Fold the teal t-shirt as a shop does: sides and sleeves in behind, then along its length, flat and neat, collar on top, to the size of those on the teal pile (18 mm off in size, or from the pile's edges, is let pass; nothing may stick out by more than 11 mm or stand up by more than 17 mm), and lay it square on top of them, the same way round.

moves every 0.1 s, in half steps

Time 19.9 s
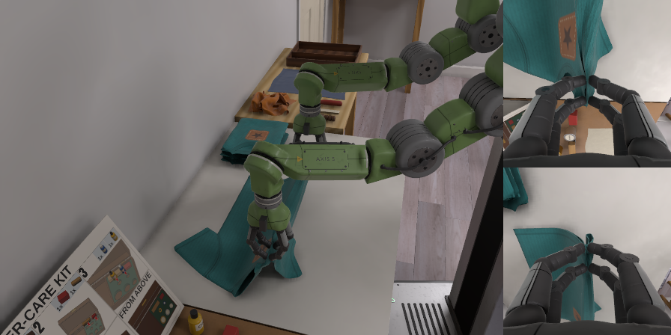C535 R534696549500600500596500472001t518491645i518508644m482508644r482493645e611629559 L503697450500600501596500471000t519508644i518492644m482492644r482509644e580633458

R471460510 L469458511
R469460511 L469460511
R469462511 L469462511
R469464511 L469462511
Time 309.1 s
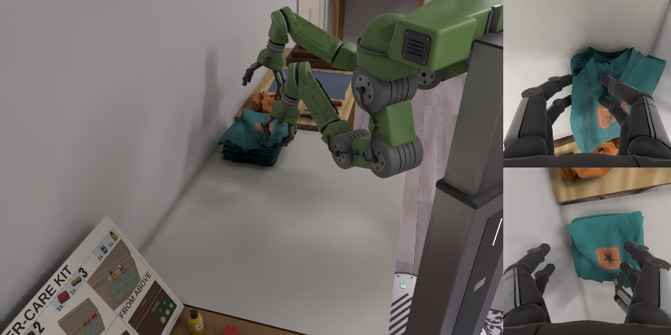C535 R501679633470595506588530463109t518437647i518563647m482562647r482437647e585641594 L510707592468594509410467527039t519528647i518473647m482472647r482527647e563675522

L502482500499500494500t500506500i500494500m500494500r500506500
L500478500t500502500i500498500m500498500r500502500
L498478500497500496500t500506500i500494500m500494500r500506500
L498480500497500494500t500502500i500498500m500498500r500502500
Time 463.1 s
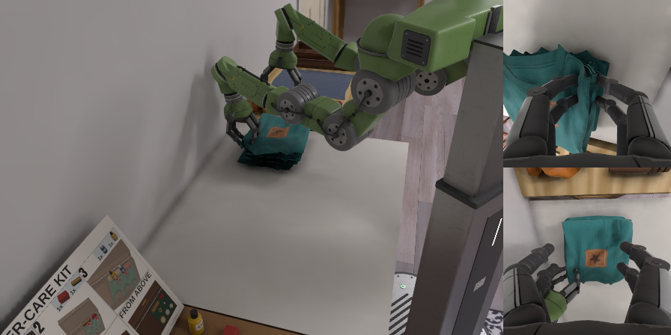C535 R516679626489599500595510471098t518443647i518557647m482557646r482443647e588642593 L485709596521598494406522528027t518521647i518478647m482478647r482520647e528652546

L500494498501500508500t500501500i500500499m500501500r500502500
L500494498501500508500t500506500i500495500m500496500r500506500
L500494500503500506500
L502492500503500504500t500503500
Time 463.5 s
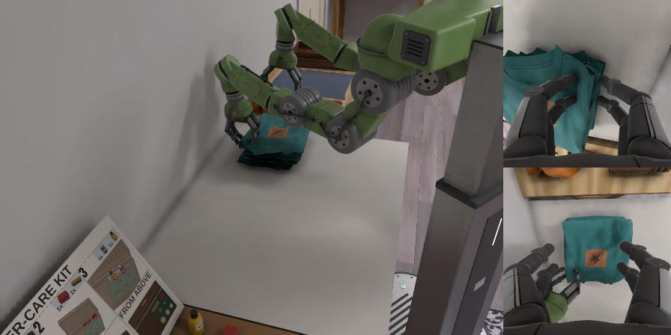C535 R516679626489599500595510471098t518443647i518557647m482557646r482443647e588642593 L484708597515599495405516528035t518526647i518475647m482475647r482525647e530653545

L504492499501500504500i500499500m500499500r500501500
L504490499t500501500i500499500m500499500r500501500
L504488499501500504500
L506486497501500504500
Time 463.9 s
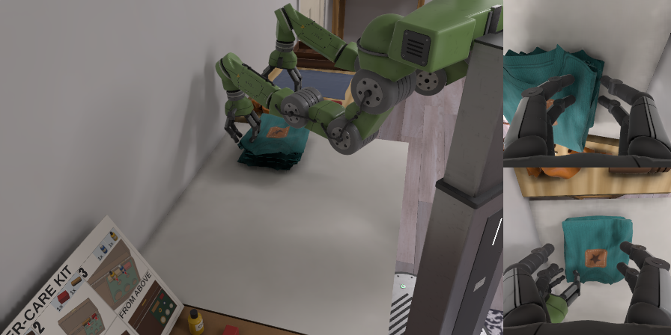C535 R516679626489599500595510471098t518443647i518557647m482557646r482443647e588642593 L484707597513599496405514528038t518527647i518473647m482473647r482527647e531654544

L506486497501500504500
L504484499501500504500
L504484499501500504500t500499500
L506484499503500506500
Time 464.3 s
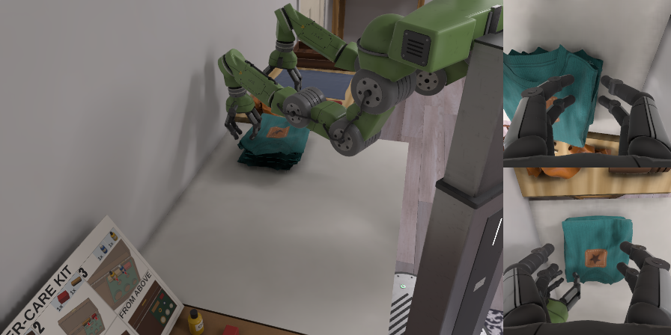C535 R516679626489599500595510471098t518443647i518557647m482557646r482443647e588642593 L485704597510599497405510528038t518527647i518473647m482473647r482527647e532653544

L506484497
L504488497501500504500
Li500501500
hold
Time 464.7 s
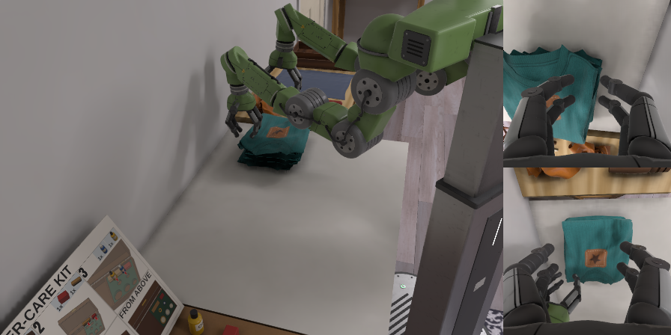C535 R516679626489599500595511471098t518443647i518557647m482557646r482443647e588642593 L485702596507600498404508528038t518527647i518473647m482473647r482527647e533653543

L502496500
hold
L504498499
L506502499m500501500r500499500
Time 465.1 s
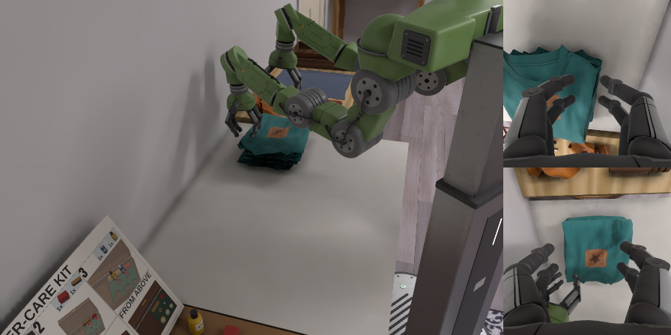C535 R516679627489599500595511471098t518443647i518557647m482557646r482443647e588642593 L485702596507600497404508528037t518527647i518474647m482473647r482527647e533653543

L506504497
L506504497t500499500i500501500
L506504499502500502500r500499500
L506504499t500499500m500501500r500499500
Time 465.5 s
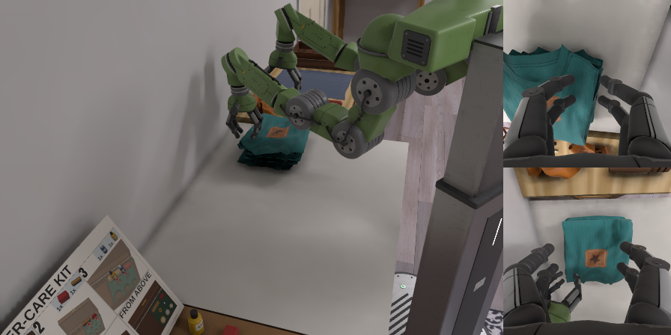C535 R516679626489599500595510471098t518443647i518557647m482557646r482443647e588642593 L485703596507600498404507528036t518526647i518474647m482474647r482526647e534655542

L506504497
L506504497
L504506499500500498500
L504506499497500496500
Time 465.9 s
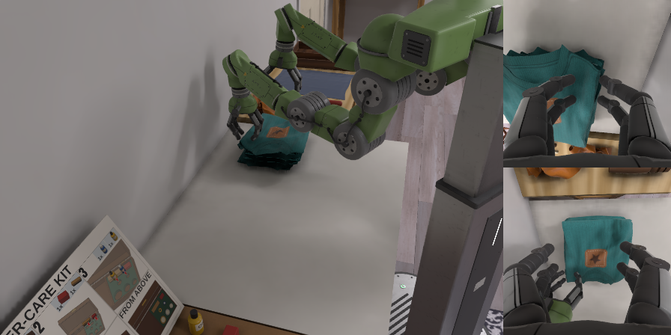C535 R516679626489599500595511471098t518443647i518557647m482557646r482443647e588642593 L486705596507600498404507528035t518525647i518475647m482475647r482525647e534656542

L502504500497500494500
L502504500499500492500i500499500m500499500r500501500
L502506500496500488500
L500506500496500486500t500501500
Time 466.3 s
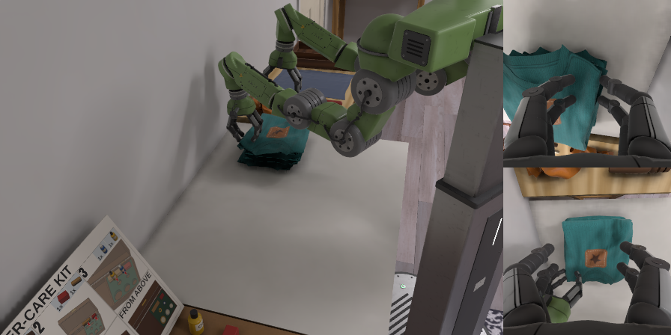C535 R516679626489599500595511471098t518443647i518557647m482557646r482443647e588642593 L486706596514599496405514528035t518525647i518474647m482474647r482526647e532653544

L500508500496500486500m500499500
L500508500496500488500
L500504500496500488500t500501500i500499500m500499500r500501500
L502502498498500490500
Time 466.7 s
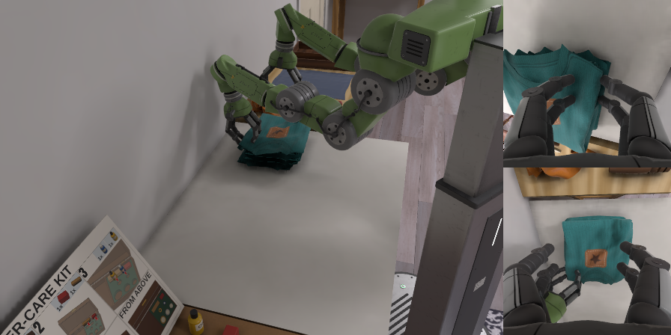C535 R516679627489599500595511471098t518443647i518557647m482557646r482443647e588642593 L486708596524597493407525527037t518526647i518474647m482473647r482526647e527649547

L502502498
L504502499i500501500m500501500r500499500
L504500499500500502500t500499500i500501500r500499500
hold
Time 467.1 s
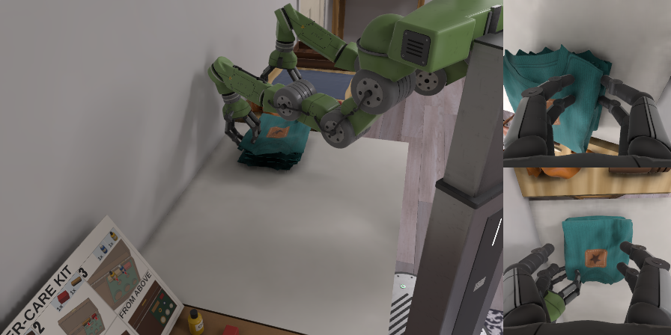C535 R516679626489599500595511471098t518443647i518557647m482557646r482443647e588642593 L485709596526596493408527527037t518527647i518474647m482474647r482526647e526649547

L506498499500500502500t500496499i500506499m500506499r500494499
Lt500490497i500515496m500515496r500485496
L506500497t500482494i500525491m500526491r500474491
L506500497t500479492i500529487m500529487r500471487
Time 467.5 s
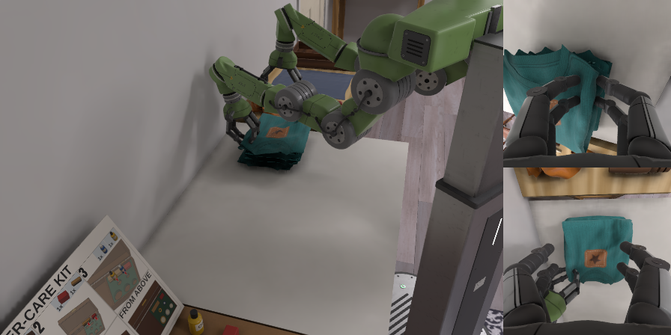C535 R516679627489599500595510471098t518443647i518557647m482557646r482443647e588642593 L486709596525597493407526527014t518517644i518487643m482486643r482514643e526649547

L506498497500500498500t500484494i500520491m500521491r500479491
L506498497499500496500t500493499i500509498m500512496r500489496
L506500497499500496500t500495500i500506499m500509498r500492498
L506500499497500496500t500502502i500498502m500500501r500500501
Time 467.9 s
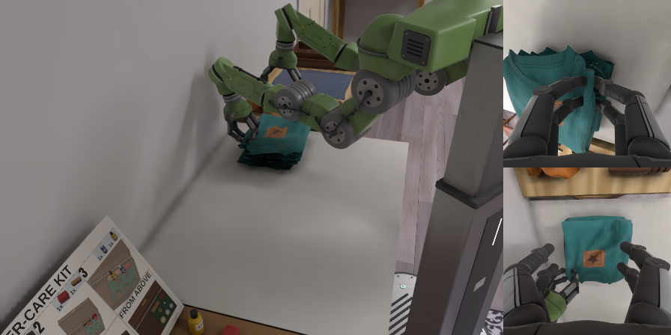C535 R516679626489599500595511471098t518443647i518557647m482557646r482443647e588642593 L487709596527596492408528527003t518511644i518492642m482490643r482510643e526649547

L504498499t500507503i500490504m500492503r500508503
Lt500508502i500488504m500490503r500510503
L504498497t500508502i500489503m500489503r500510503
Lt500504501i500495501m500494501
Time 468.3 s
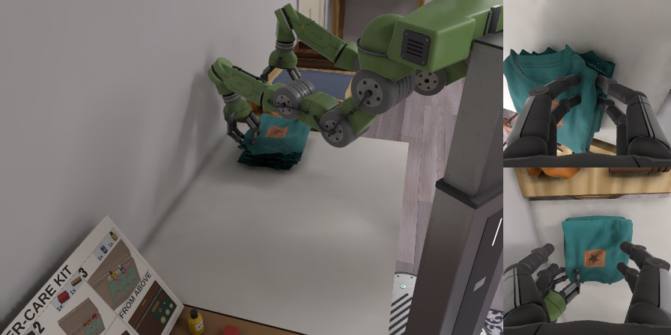C535 R516679627489599500595511471098t518443647i518557647m482557646r482443647e588642593 L487709596528596491408529527021t518519646i518482646m482482646r482518646e525648547

Lt500501500m500498500r500502500
hold
Lr500499500
Lt500501500i500499500m500499500r500501500
hold
L506498497500498500500
L508498497500496500500i500499500
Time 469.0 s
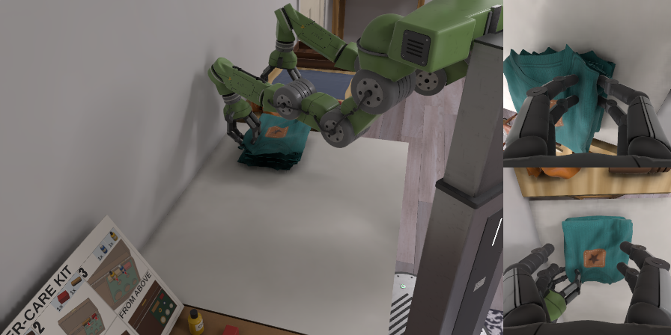C535 R516679627489599500595510471098t518443647i518557647m482557646r482443647e588642593 L487709596528596492408529526026t518521646i518479647m482479646r482521646e525648547

L508498497500494500500
L510498497500494500500
L510498497500494500500
L510500497500494500500
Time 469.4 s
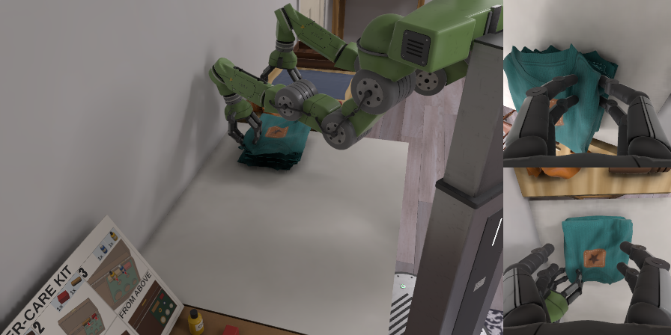C535 R516679626489599500595510471098t518443647i518557647m482557646r482443647e588642593 L488709595528596493407529522027t518521646i518479647m482479646r482522646e526648546

L510500497500494500500
L510498498500494500500
L510500498500494500500
L510498497500494500500
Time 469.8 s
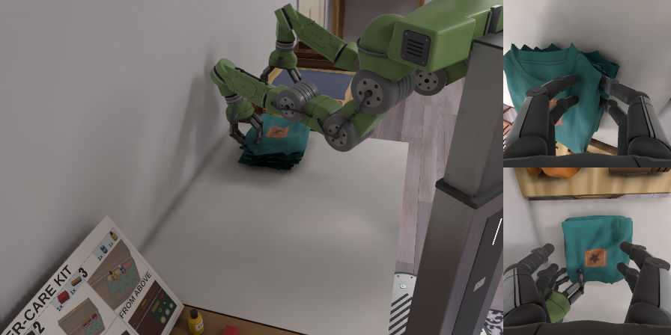C535 R516679626489599500595510471098t518443647i518557647m482557646r482443647e588642593 L489710595528596494406529518027t518522646i518479647m482479646r482522646e528649545

L510498497500492500500
L510500497500492500500
L510498497502494500500
L510498498502494500500
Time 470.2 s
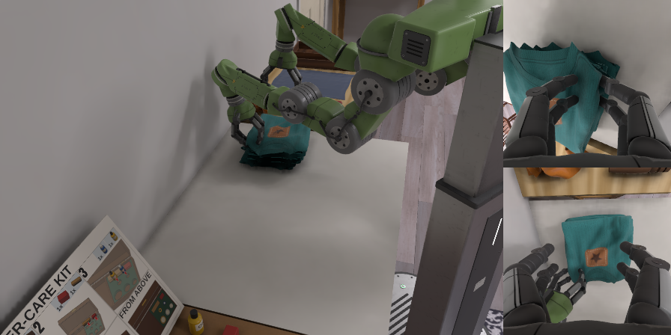C535 R516679626489599500595510471098t518443647i518557647m482557646r482443647e588642593 L490709595529596496405529513027t518522646i518479647m482479646r482521646e529650544

L510500497500494498500
L510498497500494498500
L510498497500494500500
L510500497500494500500
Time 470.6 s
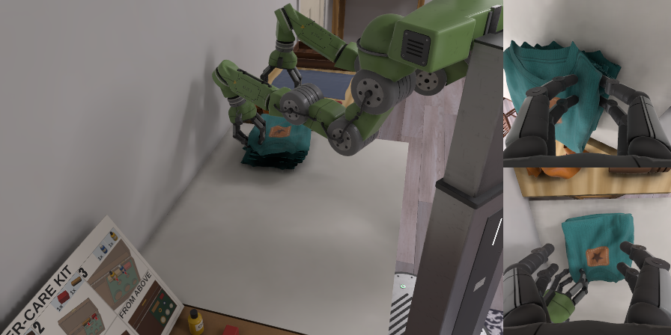C535 R516679626489599500595510471098t518443647i518557647m482557646r482443647e588642593 L492709594529596498405530509027t518522646i518479647m482479646r482521646e530650542

L508498499500494500500
L508500499500494500500
L508500497500496500500
L506498497500498500500t500499501
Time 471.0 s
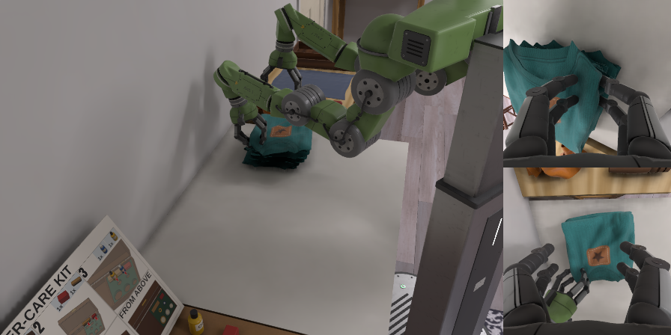C535 R516679626489599500595510471098t518443647i518557647m482557646r482443647e588642593 L493710594529596499405529505027t518522646i518479647m482479646r482521646e531650541

L504498499
hold
hold
Re498496502 L502498500492500499500e491502518
L502498500484500498500t500502499i500498500m500498500r500502500
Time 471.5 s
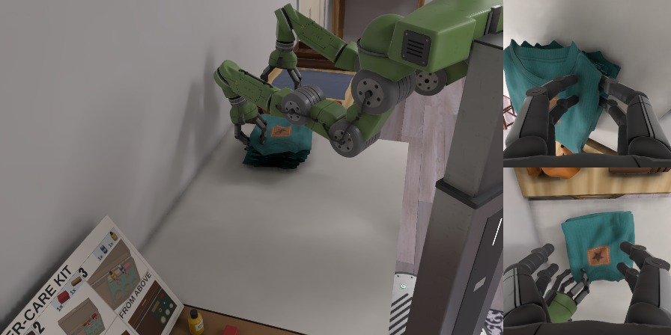C535 R516679626489599500595511471098t518443647i518557647m482557646r482443647e588641593 L493709594530595496405530504026t518521647i518479647m482479646r482521646e530650543

L500498502488500500500t500503499m500497500
L498496500m500498500
L498494500500500500500t500504500i500496500m500496500r500504500
L498492498i500497500r500503500
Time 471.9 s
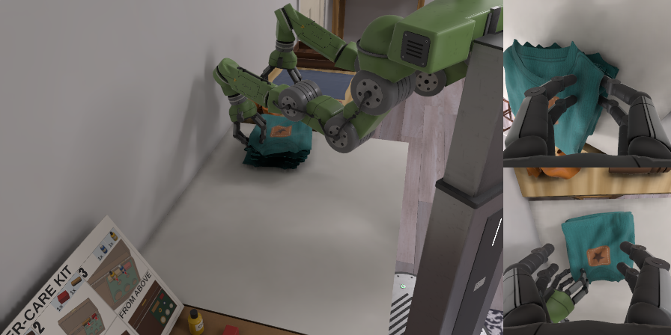C535 R516679627489599500595510471098t518443647i518557647m482557646r482443647e588641593 L492709594530595491405530502032t518524646i518476647m482476647r482524646e529648545

L498492500t500505500i500495500m500495500r500505500
L496492501t500502500i500497500m500497500r500503500
L496490501t500505500i500495500m500495500r500505500
L496490501500500502500t500502500i500497500m500497500r500503500
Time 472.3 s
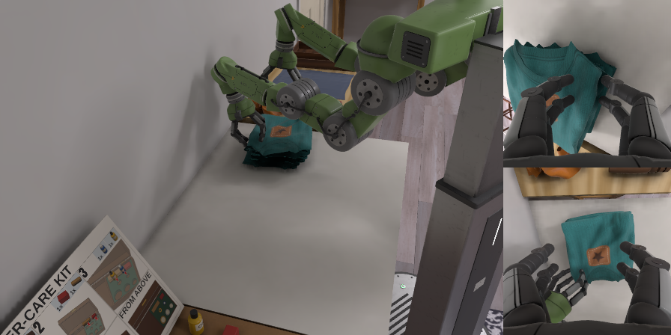C535 R516679626489599500595511471098t518443647i518557647m482557646r482443647e588641593 L491708595530595491405531502041t518528647i518472647m482471647r482528646e527647546

L496488503t500505500i500495500m500495500r500505500
L496488501501500504500t500502500i500498500m500498500r500503500
L498486500503500504500t500505500i500495500m500495500r500505500
L500486500503500506500t500502500i500497500m500498500r500503500
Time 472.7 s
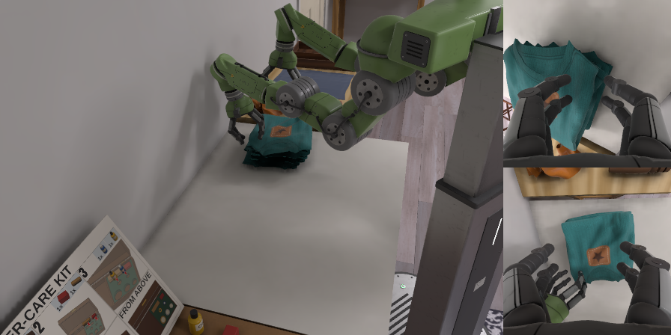C535 R516679626489599500595511471098t518443647i518557647m482557646r482443647e588641593 L489705595528596492404528503049t518533647i518468647m482468647r482533646e527646546

L500486500501500506500t500504500i500495500m500496500r500504500
L500486500501500506500i500497500
L502486500501500508500t500503500i500497500m500497500r500503500
L502486500503500508500
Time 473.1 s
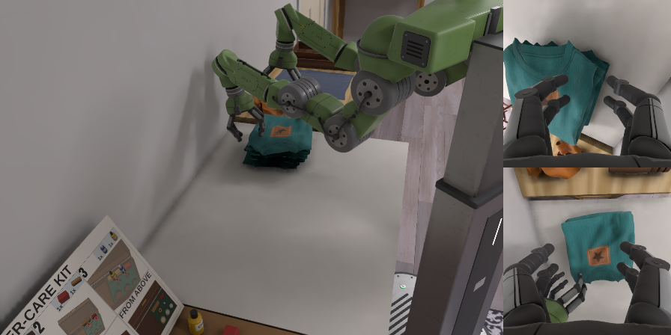C535 R516679627489599500595510471098t518443647i518557647m482557646r482443647e588641593 L488703595523597493403524503057t518536647i518464647m482464647r482536646e529646545

L502486500503500508500m500498500
L504488497501500506500t500502500i500497500m500497500r500503500
L506488497501502504500t500506500i500494500m500494500r500506500
L507486495500504502500
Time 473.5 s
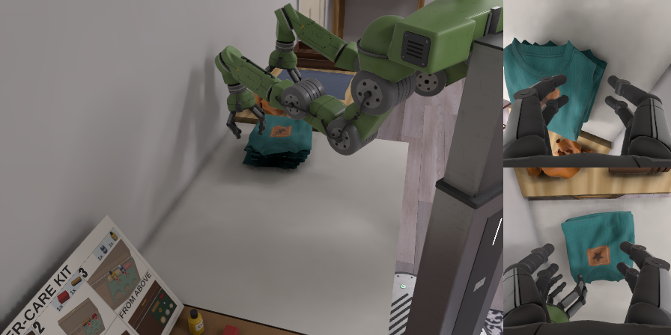C535 R516679626489599500595510471098t518443647i518557647m482557646r482443647e588641593 L488700595519598494402519504062t518539647i518461647m482461647r482539646e531647544

L509486495502506502500
Re498496502 L509484493502506502500e506504497
L511482492500506502500
L513482490500506502500
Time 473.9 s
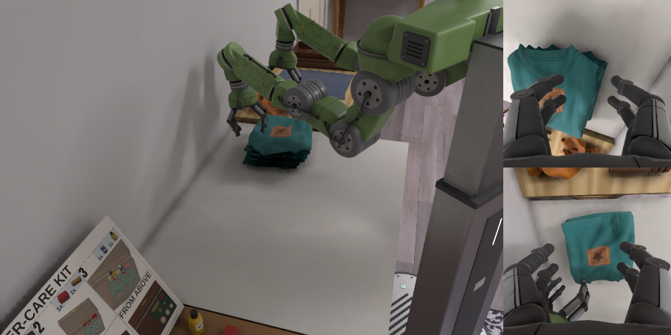C535 R516679627489599500595510471098t518443647i518557647m482557646r482443647e588641593 L490697594517598495402518508070t518543647i518457647m482458647r482543646e533647542

L515482490502504502500
L516480487503504504500
L516480487501506506500
L519482489501506508500
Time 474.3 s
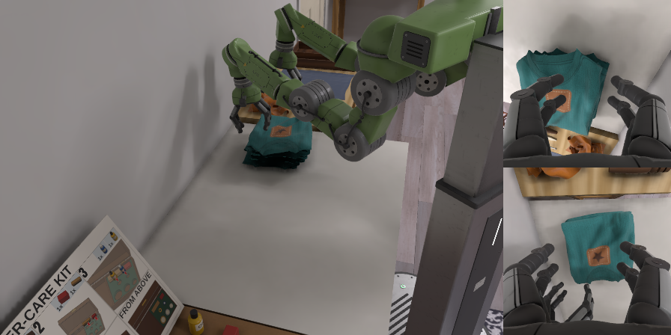C535 R516679626489599500595510471098t518443647i518557647m482557646r482443647e588641593 L492693592514599496402514512070t518543647i518457647m482458647r482543646e537646539

L519482489503504508500
L518482487503504508500
L520482487501504506500
L519484489501502506500
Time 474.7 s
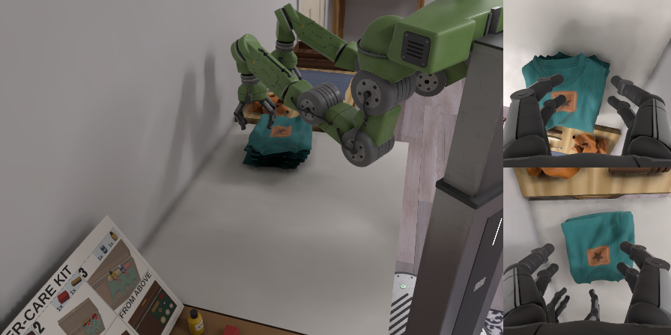C535 R516679626489599500595510471098t518443647i518557647m482557646r482443647e588641593 L496690589508600497402508516070t518543647i518457647m482458647r482543646e542647536

L511490494
L506496497
hold
hold
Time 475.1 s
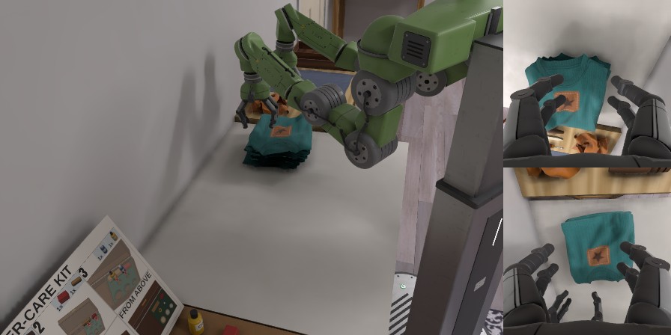C535 R516679626489599500595510471098t518443647i518557647m482557646r482443647e588641593 L497689588507600498401507516070t518543647i518457647m482458647r482543646e543647535

hold
R511500490500498502500t500503500i500498500m500496500r500502500
R520502483t500509500i500492500m500491500r500508500
R527504478503496504500t500512500i500489500m500487500r500511500
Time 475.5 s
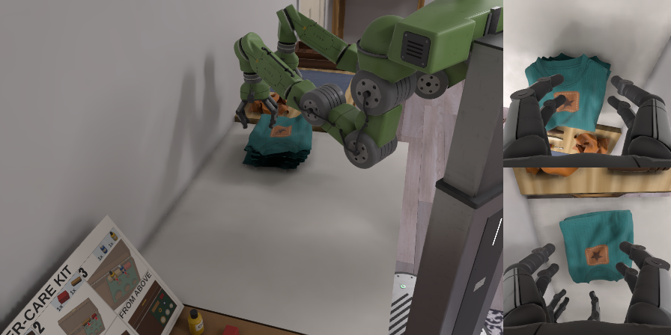C535 R517679625488599500595511472092t518446647i518555647m482554646r482445647e590643591 L497689588507600498401507516070t518543647i518457647m482458647r482543646e543647535

R529506475503496504500i500488500m500487500r500511500
R530510471503496504500t500506500i500488500m500487500r500512500
R532512469503494504500i500488500m500488500r500512500
R533516467503494504500t500504500i500488500m500488500r500512500
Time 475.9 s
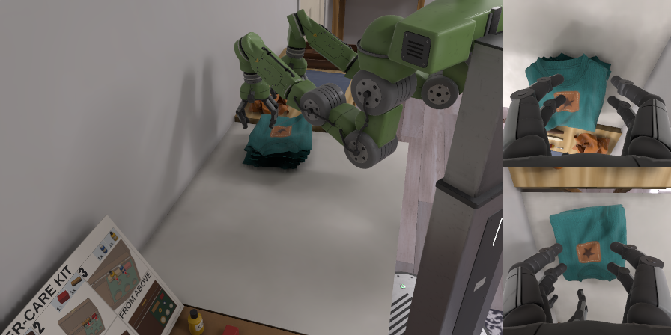C535 R523681619484599502596516476068t518456647i518541647m482538646r482459647e596651586 L497689588507600498401507516070t518543647i518457647m482458647r482543646e543647535

R533516467503494504500t500506500i500489500m500495500r500511500
R533518467503494506500t500509500i500495500m500495500r500505500
R533520467503494506500t500504500i500499500m500499500r500501500
R531522465503494504500t500509499i500486497m500484497r500514497
